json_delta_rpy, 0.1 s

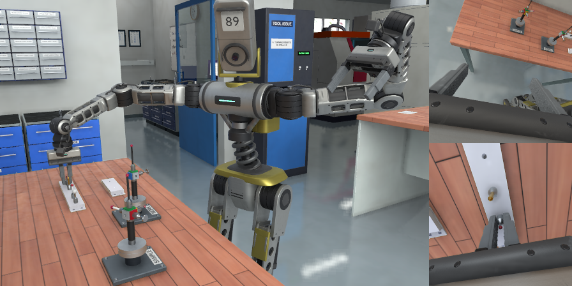R 517 -452 34, 0 0 -100, 94 -34 0, 12. L 239 491 400, 61 -29 -74, -37 -93 6, 110. Base. Camera 1138 839 486, -73 -64 -23, -66 75 -1

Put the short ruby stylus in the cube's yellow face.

{"right": {"position": {"x": -0.8, "y": 7.2, "z": 15.6}, "rotation": {"roll": 3.0, "pitch": -0.8, "yaw": 1.5}, "grip": 0.08}}
